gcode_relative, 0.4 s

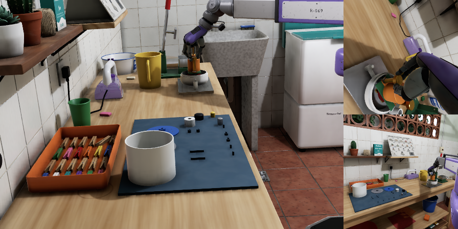R 356 -666 145, -13 -24 -96, 97 -22 -8, 17, tips 14 32 121, 23 65 123, 6 63 122, -9 29 72, -16 31 62. Base. Camera 1371 894 513, -47 -82 -32, -86 51 -6

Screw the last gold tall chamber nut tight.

G91 G1 X0.7 Y-1.8 Z-0.2 A0.1 B0.1 C-39.9 S1.4
M100 (thumb) -0.9 -2.6 2.0
M100 (index) 0.1 1.8 0.8
M100 (middle) 0.1 1.2 0.7
M100 (ring) 0.2 -1.2 -4.1
M100 (little) -0.8 0.1 -1.5
